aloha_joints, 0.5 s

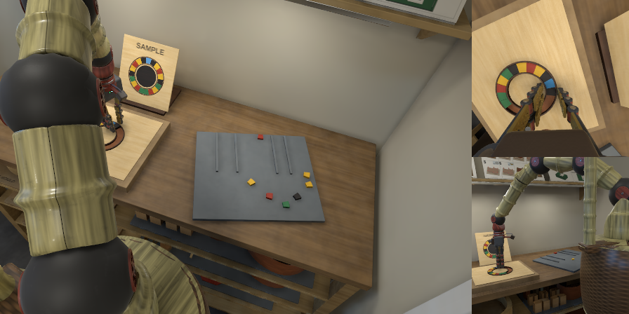R joints -45 51 24 65 0 40 -38, 528 508 941, 0 0 -100, 99 -11 0, 32. Torso joints 415. Base. Camera -10 -185 1768, 60 24 -76, 49 -86 11
[-0.794, 0.883, 0.413, 1.129, 0.004, 0.704, -0.671, 0.24, 0.415, 0.000, 0.000, 0.000]

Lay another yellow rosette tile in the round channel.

[-0.787, 0.869, 0.418, 1.143, 0.004, 0.702, -0.674, 0.24, 0.415, 0.000, 0.000, 0.000]
